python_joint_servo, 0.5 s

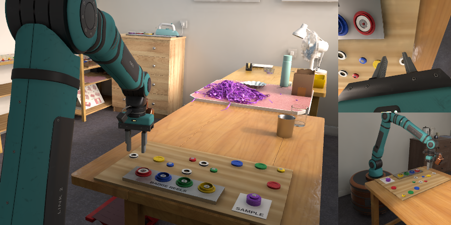R joints -4 15 103 0 62 4, 762 42 63, 0 0 -100, 0 100 0, 42. Camera -244 -292 508, 94 21 -29, 22 -97 3
arm.servo_j([-0.061, 0.255, 1.798, -0.004, 1.089, 0.064])
arm.gripper.move(0.042)

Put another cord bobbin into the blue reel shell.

arm.servo_j([-0.091, 0.339, 1.728, -0.001, 1.072, 0.092])
